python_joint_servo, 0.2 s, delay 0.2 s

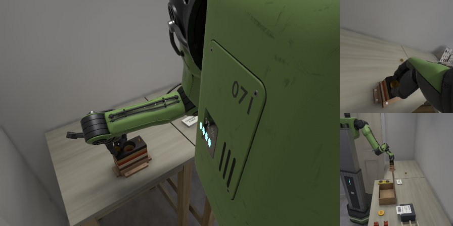R joints -16 34 110 -108 116, 281 -425 125, 1 0 -100, -34 -94 -1, 19, tips 14 30 124, 24 64 125, 6 63 125, -10 43 56. Torso joints 929. Base. Camera 195 112 686, -16 -77 -62, -98 22 -2
arm.servo_j([-0.285, 0.598, 1.914, -1.881, 2.022])
arm.gripper.move(0.019)
arm.move_thumb(0.014, 0.030, 0.124)
arm.move_index(0.024, 0.064, 0.125)
arm.move_middle(0.006, 0.063, 0.125)
arm.move_ring(-0.010, 0.043, 0.056)
torso.move(0.929)
base.move(0.000, 0.000, 0.000)

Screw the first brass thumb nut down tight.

arm.servo_j([-0.251, 0.585, 1.881, -1.929, 2.060])
arm.gripper.move(0.032)
arm.move_thumb(0.014, 0.022, 0.124)
arm.move_index(0.024, 0.072, 0.125)
arm.move_middle(0.006, 0.072, 0.125)
arm.move_ring(-0.010, 0.042, 0.058)
